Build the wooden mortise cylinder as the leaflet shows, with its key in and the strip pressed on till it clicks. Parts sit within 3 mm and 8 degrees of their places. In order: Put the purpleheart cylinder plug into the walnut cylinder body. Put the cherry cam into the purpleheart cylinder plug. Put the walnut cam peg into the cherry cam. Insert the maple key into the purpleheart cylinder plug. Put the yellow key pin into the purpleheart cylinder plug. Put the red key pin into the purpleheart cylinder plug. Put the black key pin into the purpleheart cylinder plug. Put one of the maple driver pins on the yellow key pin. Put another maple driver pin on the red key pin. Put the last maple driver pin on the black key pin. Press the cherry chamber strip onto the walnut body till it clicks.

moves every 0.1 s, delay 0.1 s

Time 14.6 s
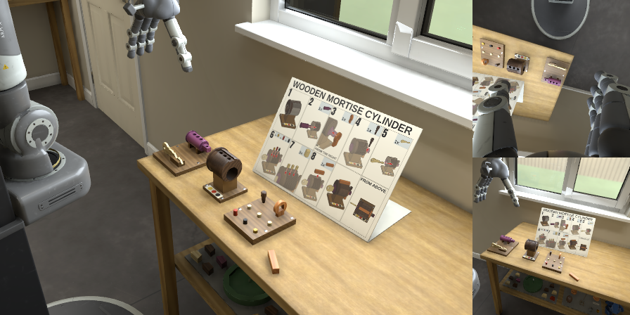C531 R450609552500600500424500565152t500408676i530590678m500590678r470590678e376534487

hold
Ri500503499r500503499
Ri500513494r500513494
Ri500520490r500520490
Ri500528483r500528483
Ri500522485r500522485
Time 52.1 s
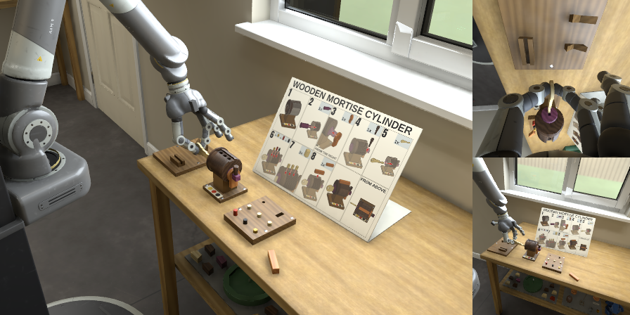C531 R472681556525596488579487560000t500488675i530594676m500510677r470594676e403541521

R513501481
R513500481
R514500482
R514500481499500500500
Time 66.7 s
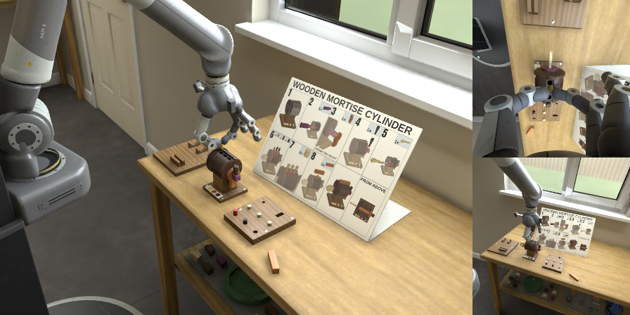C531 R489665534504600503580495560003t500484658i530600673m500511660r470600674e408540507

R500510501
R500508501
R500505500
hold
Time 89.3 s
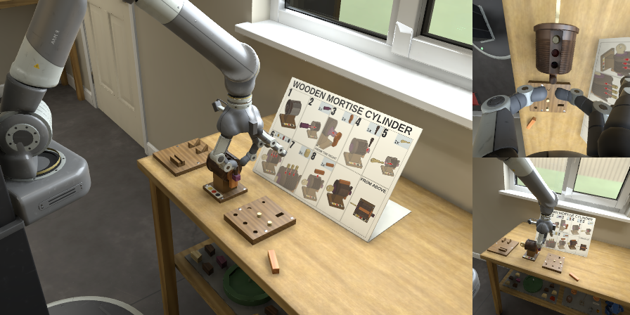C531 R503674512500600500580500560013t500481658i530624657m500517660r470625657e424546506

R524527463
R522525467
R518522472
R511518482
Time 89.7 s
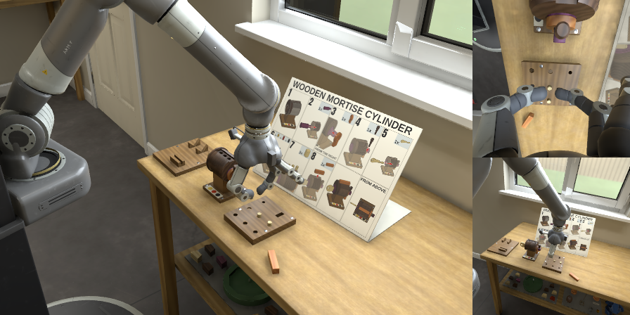C531 R512684498499600500580501560013t500481658i530624657m500517660r470625657e434552503

R505513492
R501507499
hold
hold
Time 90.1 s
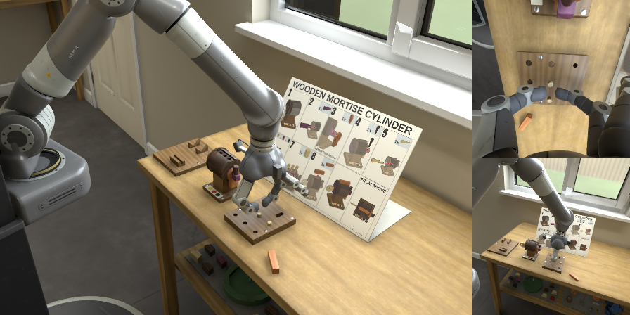C531 R515689495500600500580500560013t500481658i530624657m500517660r470625657e439556502

hold
hold
R500505500
R500510500
R500513500
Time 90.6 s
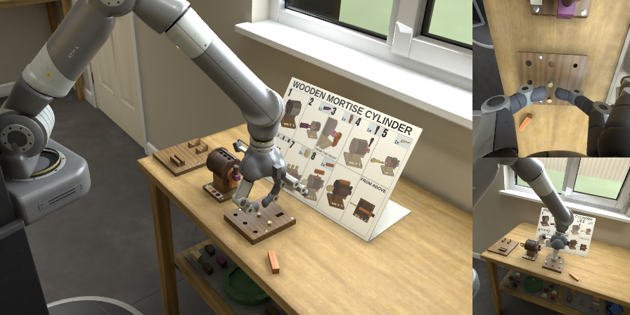C531 R515690495500600500580500560013t500481658i530624657m500517660r470625657e440557502

R500511500t500505500m500495500
R499507500
Rt500505500m500494500
Rt500504500m500494500
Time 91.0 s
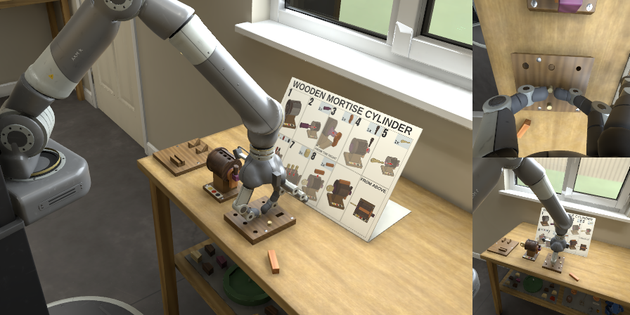C531 R515694495500600500580500560005t500484658i530624657m500513661r470625657e442558502

Rt500499499m500499499
Rt500501498i500498501m500497498r500498502
Rt500502497i500493506m500495496r500493506
Rt500503498i500492506m500496497
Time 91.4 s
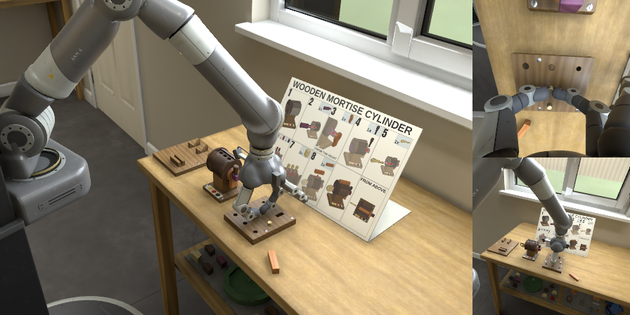C531 R515694495500600500580500560004t500484658i530623658m500511660r470624658e442558502

Ri500492506m500495498r500492506
Rt500504498i500492506r500492506
Ri500492505r500492506
R500499500i500492505r500492505
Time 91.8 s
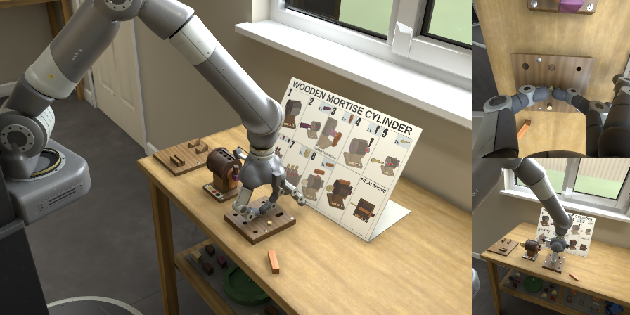C531 R514694495500600500580500560004t500484658i530614665m500511660r470615665e442558502

R500494500i500492505r500493504
R500490501
R498489503i500495503r500494503
R495489507i500495503m500495497r500494503
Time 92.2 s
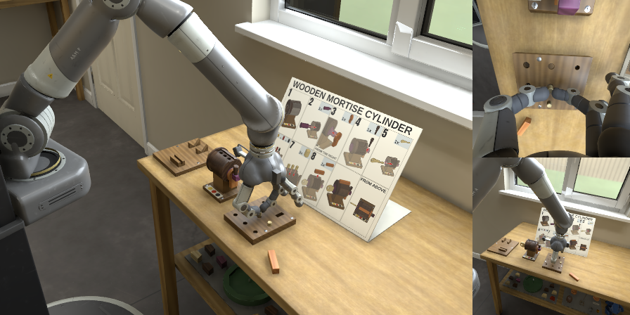C531 R515691495500600500580500560003t500484658i530605671m500511661r470606671e440557502

R491483514
R487476521
R483470527
R481467530
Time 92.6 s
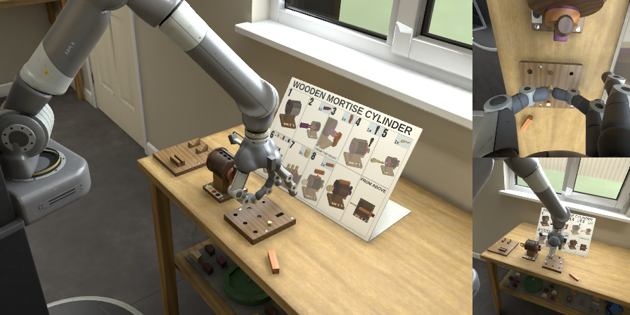C531 R511684501500600500580500560003t500484658i530600673m500511660r470601673e434552504

R480466531
R479468532
R479472533
R479477533
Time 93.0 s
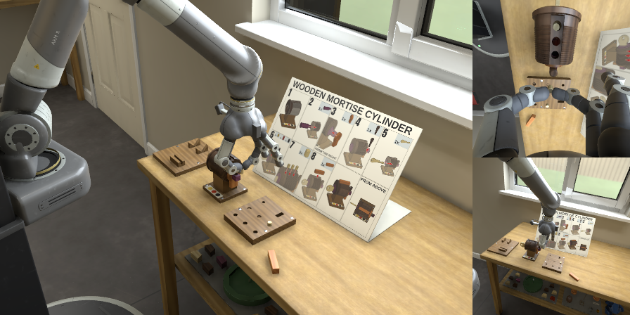C531 R502669515501600500580499560003t500484658i530600674m500511660r470600673e420544507

R481487530
R484496525
R490502517
R495505508
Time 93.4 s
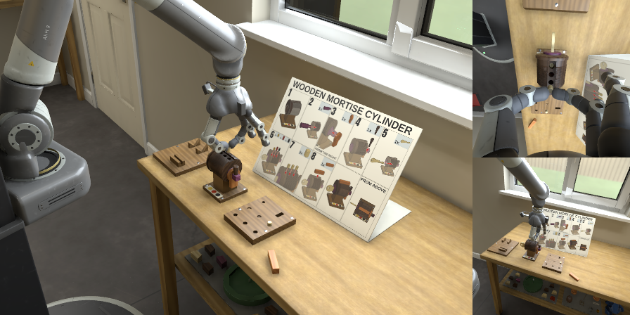C531 R493663528500600500580500560003t500484658i530600674m500511660r470600673e412541508

R498505503
hold
hold
hold
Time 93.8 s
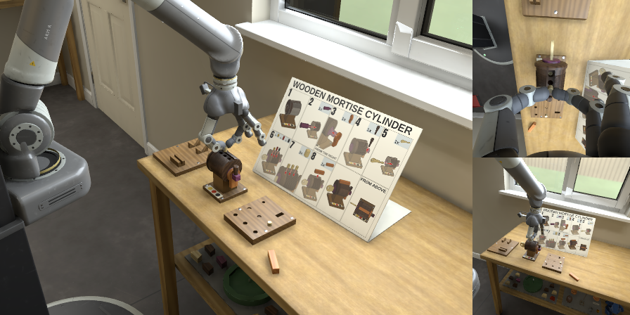C531 R492665530500600500580500560003t500484658i530600674m500511660r470600673e412541509

R499505500501500499500
R499510501502500497500
R499510501
R499508500501500499500
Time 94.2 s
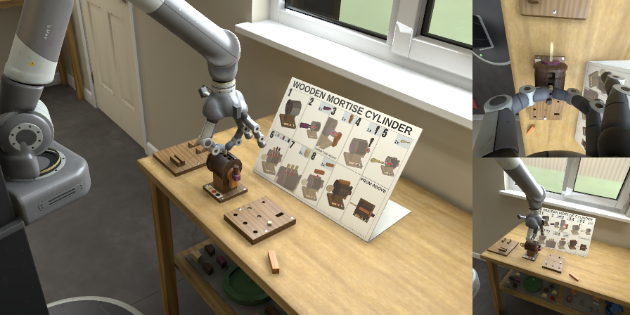C531 R492668530503600502580497560003t500484658i530600674m500511660r470600673e412541509

R500505500
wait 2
Rt500502499m500496498
R500499500t500501499m500499499
R500498500t500499500m500501500
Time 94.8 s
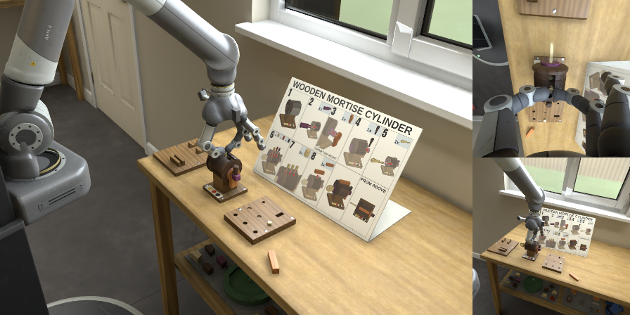C531 R492669530503600502580496560003t500484658i530600674m500511660r470600673e413541509

R500498500t500498500m500502500
R500498500t500496500m500504500
R500498499t500497500i500510494m500506500r500510494
R500495499i500516490r500515491
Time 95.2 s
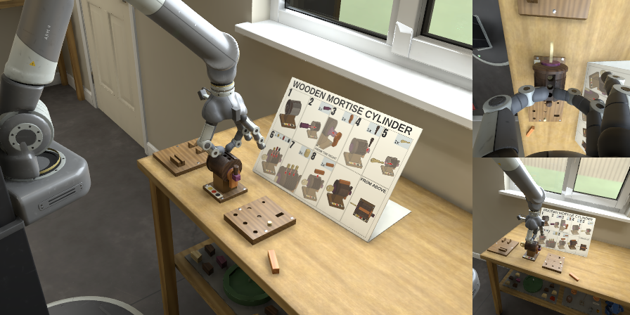C531 R492668530503600502580496560007t500483658i530600674m500513660r470600673e412541509

R502492497i500519488r500516490
R507493490i500514490m500501500r500513491
R512498482i500509493r500510492
R517507474500500501500
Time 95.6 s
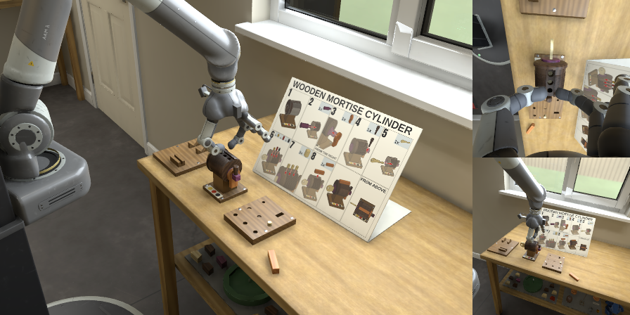C531 R494666527503600502580496560013t500481658i530621661m500517660r470619662e412541507

R521513468i500505496r500504496
R525517464499500501500i500503497
R525519462
R525520462i500502498
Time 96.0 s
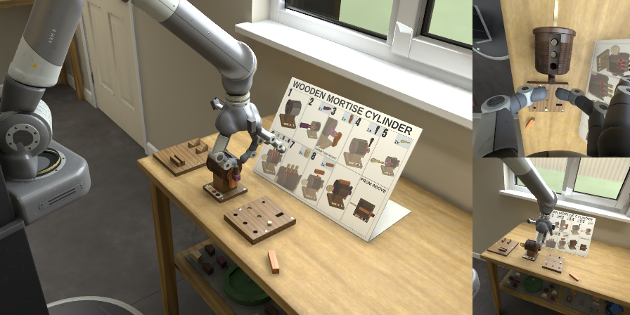C531 R503672513501600501580498560013t500481658i530623659m500517660r470624657e424546506

R525520461499500500500i500503497r500501500
R524520462
R524520464
R521517469499500500500
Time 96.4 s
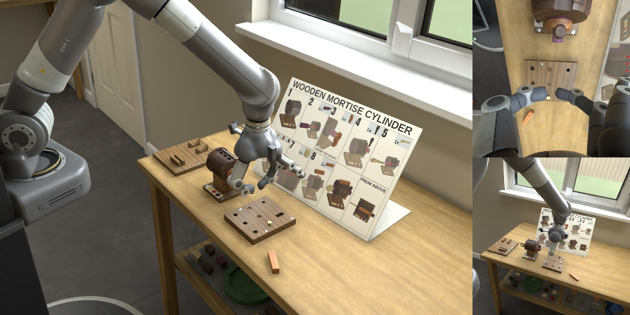C531 R513680498500600501580499560013t500481658i530622659m500517660r470626656e433552503

R517515475
R510513485
R504511493
hold
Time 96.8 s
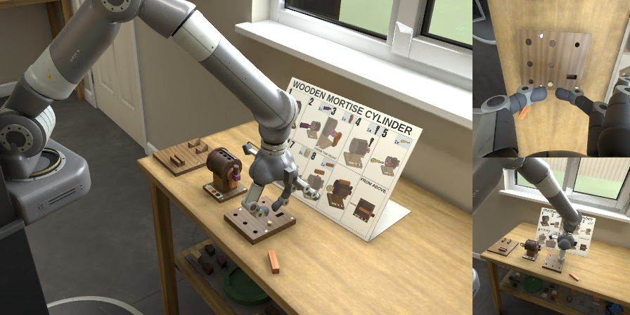C531 R521687487499600500580500560013t500481658i530622659m500517660r470625657e442559499

hold
R499500501
hold
R500500500
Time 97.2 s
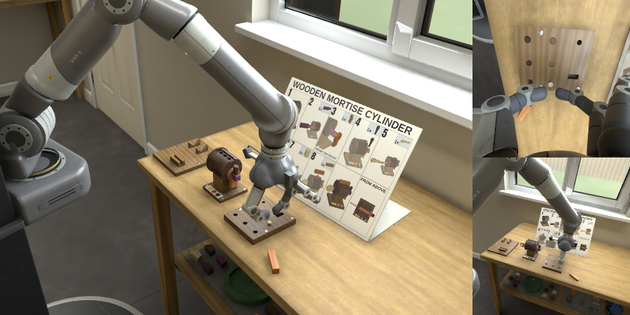C531 R521688487500600500580500560013t500481658i530622659m500517660r470625657e443559499

hold
R500503500
R500508500
R500512500
R500513500501500501500
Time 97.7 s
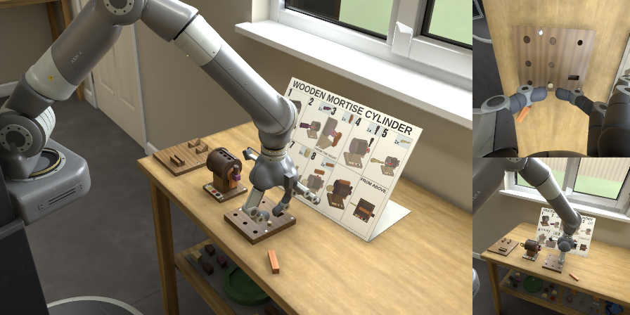C531 R521690487500600500580500560013t500481658i530622659m500517660r470625657e444561499

R500509500t500505500i500503497m500495500
R500504500500500500500
Rm500495500
Rt500504500i500503497m500494500
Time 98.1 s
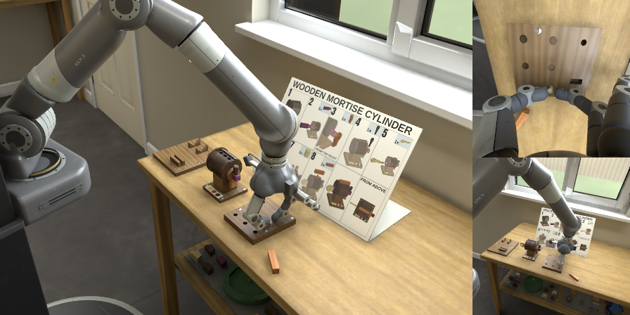C531 R521694487499600501580500560007t500484658i530622660m500514661r470625657e446562498

Rt500503500m500494500
Rt500500499m500498498
Rt500502497i500501499m500496496r500497503
Ri500497503m500496496r500493506
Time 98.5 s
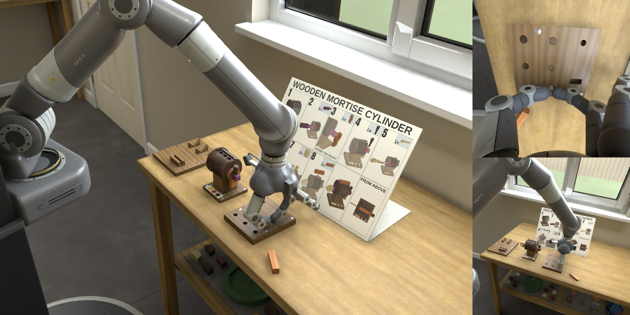C531 R521694487499600500580500560003t500485659i530621661m500511661r470625657e446562498

Rt500504498i500494505m500495498r500491508
Ri500494505r500492506
Ri500494504r500493505
R500497500i500496503r500495503
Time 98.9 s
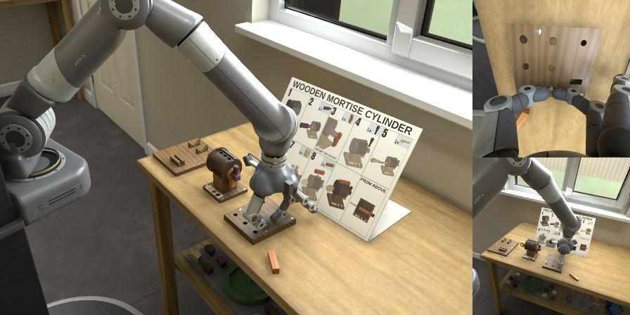C531 R521694487499600500580500560003t500485658i530615666m500511660r470614666e446562498

R500492500i500497502
R499489502i500496503r500503498
R496490506i500498501
R491488513
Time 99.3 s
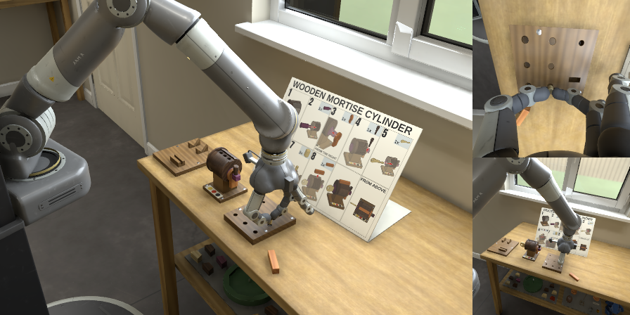C531 R521691487500600500580500560003t500485658i530611668m500511661r470606672e444560498

R485482522
R481476530i500497502
R478472534
R476471536
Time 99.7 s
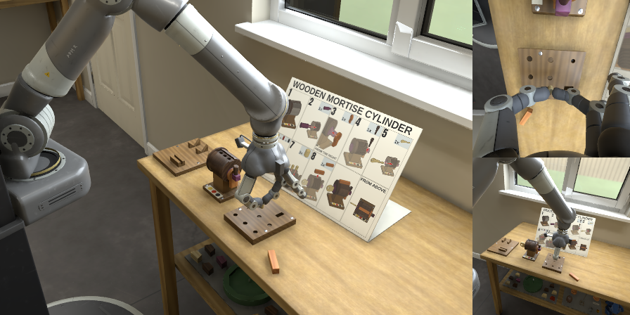C531 R513682498500600500580500560003t500485658i530608670m500511661r470609670e433552503

R475471537
R476471537500500500500
R477473536
R478478534
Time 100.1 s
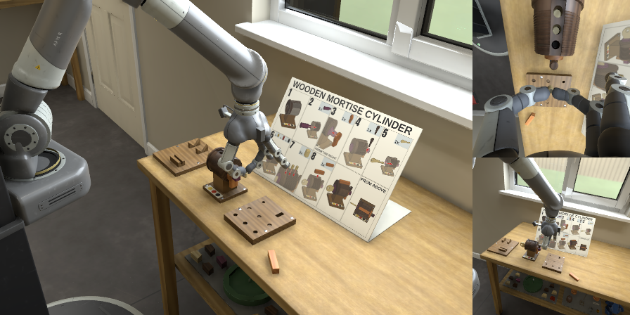C531 R504670512501600500580499560003t500485658i530606671m500511661r470609670e422545506

R481485530
R486493522
R492501512
R497504505
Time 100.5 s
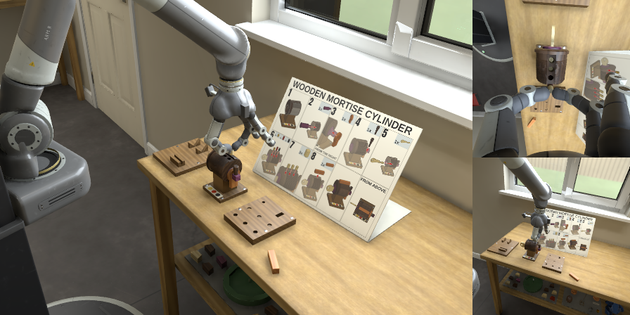C531 R495663525501600500580500560003t500485658i530606671m500511661r470609670e413542508

hold
hold
hold
R500502500501500499500
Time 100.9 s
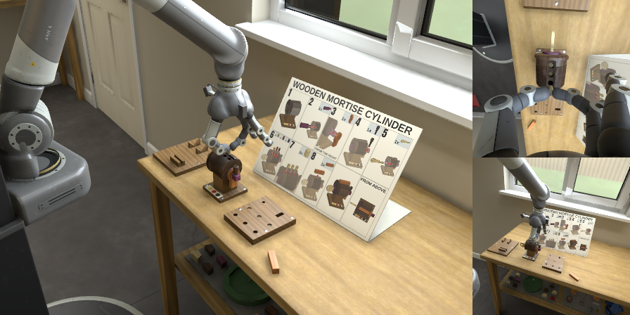C531 R495665526500600500580500560003t500485658i530606671m500511661r470609670e414542508

R499504500502500498500
R498507500503500496500
R498509501504500495500
R499508501503500497500
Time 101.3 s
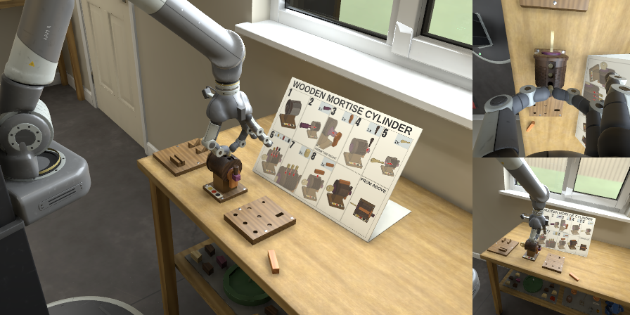C531 R494666526503600503580496560003t500485658i530606671m500511661r470609670e412541507

R500506500
hold
hold
hold
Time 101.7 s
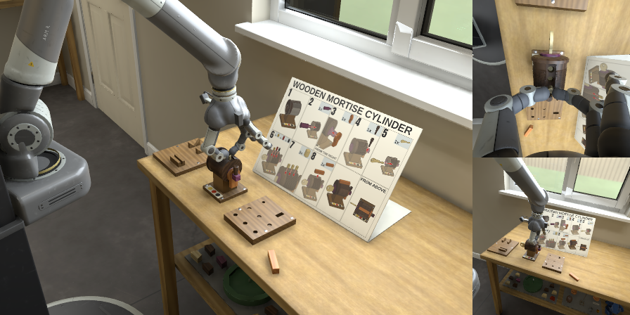C531 R494669526506600506580492559003t500485658i530606671m500511661r470609670e412541507

Rt500502499m500497499r500501499
Rt500501500m500499500r500501500
R500499500t500498500m500502500r500501500
R500498500t500497500m500503500
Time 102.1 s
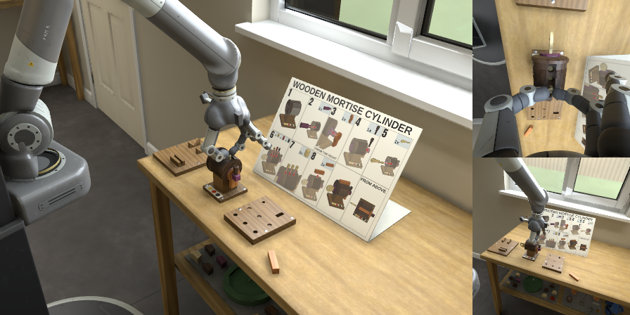C531 R494669526506600506580492559004t500485658i530606671m500512661r470608670e412541507

R500498500t500495500i500501499m500506500r500502499
R500497500t500497500i500510493m500504500r500508494
R500494499t500494500i500512491m500508500r500511491
R501492496500501500500i500513490r500511491
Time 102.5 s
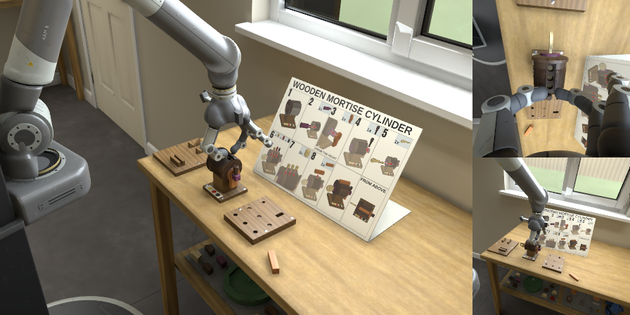C531 R494667526506600505580492559014t500480658i530613666m500517661r470615665e412541506

R505496487500503500500i500510492r500509493
R510503476500505501500i500507494r500506495
R515509465499507501500m500500499
R518513456499509501500i500502498r500501499
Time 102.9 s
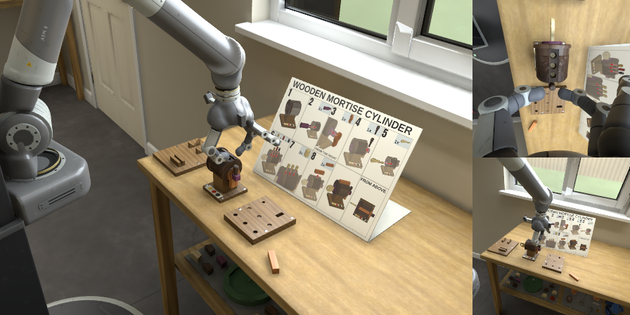C531 R499668516506600504584493554022t500477658i530623658m500522661r470623659e415542505

R518516453500510501500r500502498
R519517452499510501500
R518518452499510501500r500503497
R518518453499510501500
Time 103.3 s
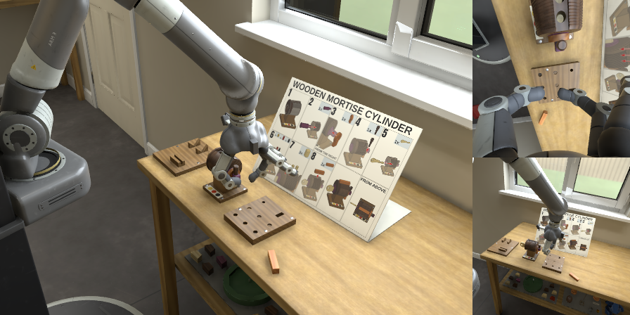C531 R507675495504600503592495540022t500476658i530624657m500521660r470622659e426547502

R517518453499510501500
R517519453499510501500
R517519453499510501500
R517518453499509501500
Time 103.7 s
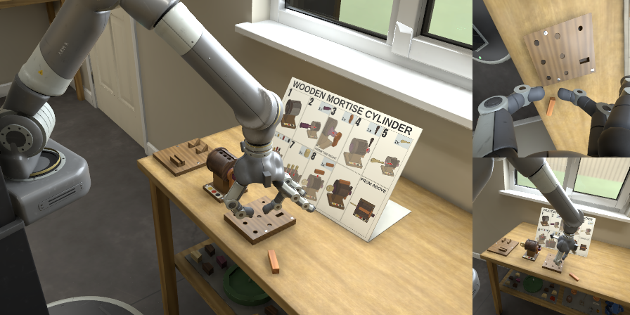C531 R515684475501600502597498525022t500476658i530624657m500521660r470622659e438555496

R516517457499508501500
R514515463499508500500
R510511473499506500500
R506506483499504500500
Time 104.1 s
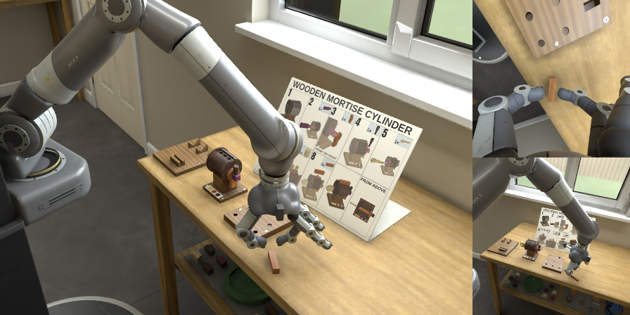C531 R521690459500600501599500515022t500476658i530624657m500521660r470622659e446562491

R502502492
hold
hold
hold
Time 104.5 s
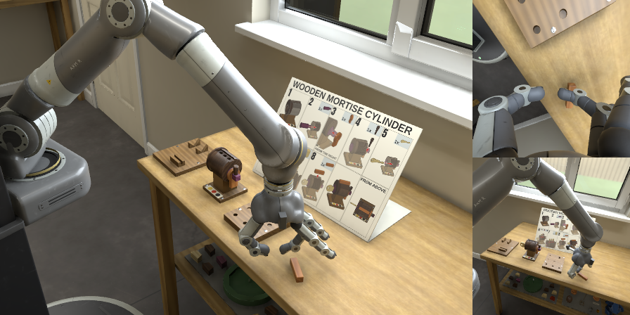C531 R521691456500600500599500513022t500476658i530624657m500521660r470622659e448564489

hold
hold
R505500498
R511499495
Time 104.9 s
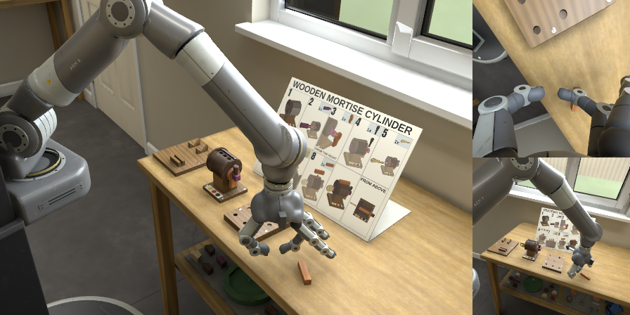C531 R522691456500600500599500513022t500476658i530624657m500521660r470622659e449565489

R520499490500499500500
R527499487
R530500485
R528502486500499500500
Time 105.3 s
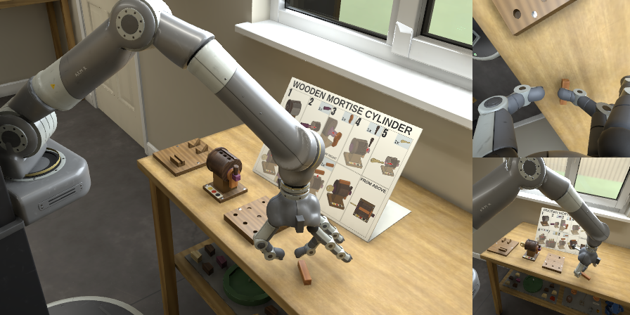C531 R533690451500600500599500514022t500476658i530624657m500521660r470622659e455572486

R519507490
R510513495
R504514499
R500512500t500504500m500496500r500503498
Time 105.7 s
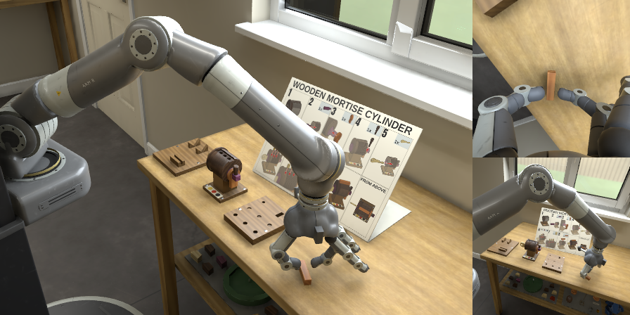C531 R539694448499600500599501515022t500476658i530624657m500521660r470622659e459579484

R500506500500500499500t500505500m500495500
Rt500505500
Rt500504500m500495500
Rt500503500m500495500
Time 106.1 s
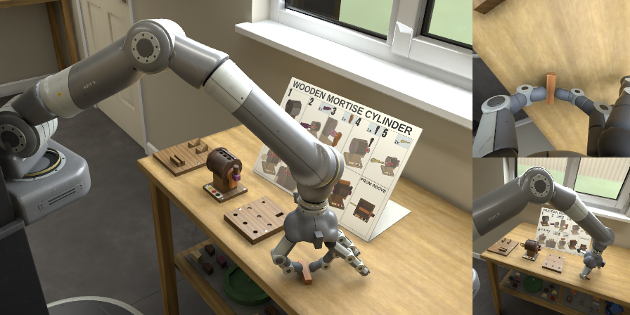C531 R539697448500600500599500514013t500481658i530624657m500517660r470624657e460580483

Rt500503500m500495500
Rt500500499m500498499
Rt500502498i500496504m500496497r500496504
Ri500494505r500493506
Rt500504498i500493506m500495498r500493506
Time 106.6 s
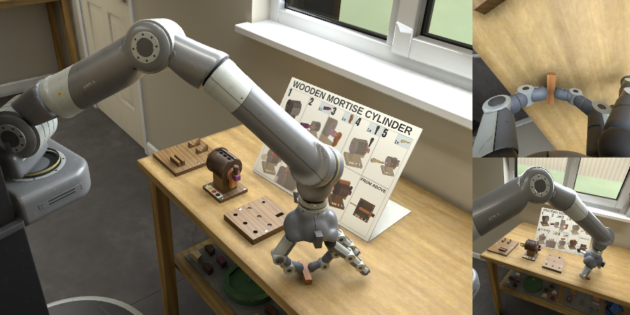C531 R539697448500600500599500514010t500482658i530624658m500515660r470624657e460580483

Ri500494505r500494505
Ri500492506m500494498r500493505
Rt500504498i500493505m500493497r500493505
R499500500t500505498i500494504r500493505
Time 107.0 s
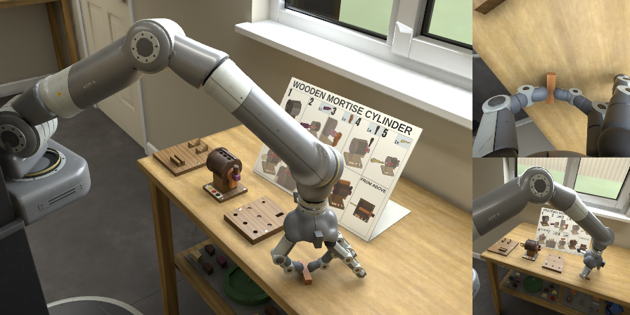C531 R539697448500600500599500514009t500482658i530616665m500514660r470616664e460580483

R499495501t500505497i500493504m500492496r500492505
R498490504t500506497i500492505m500491496r500492505
R493486513500498500500i500492505r500493504
R487484524500495500500i500492504r500493504
